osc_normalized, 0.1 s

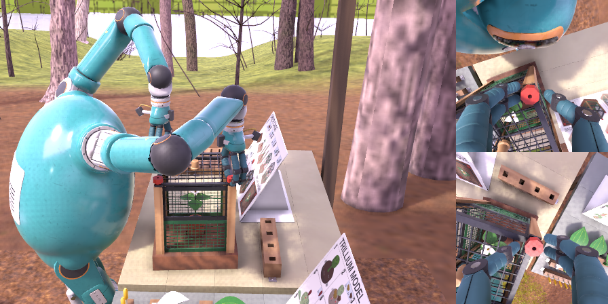R 332 -382 300, 0 0 -100, -1 -100 0, 38, tips 0 -28 145, 12 27 146, -12 27 147. L 224 -106 299, -1 0 -100, 73 68 -1, 37, tips 0 28 146, 12 -27 146, -12 -27 147. Base. Camera -314 -1575 974, 43 81 -40, 89 -46 2

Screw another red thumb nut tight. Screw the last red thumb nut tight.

[0.000, 0.000, 0.000, 0.000, 0.000, 0.000, 0.54, 0.000, 0.000, 0.000, 0.000, 0.000, 0.000, 0.000, 0.000, 0.000, -0.001, -0.001, -0.004, 0.000, 0.000, 0.000, 0.57, 0.000, 0.000, 0.000, 0.000, 0.000, 0.000, 0.000, 0.000, 0.000, 0.000, 0.000, 0.000]
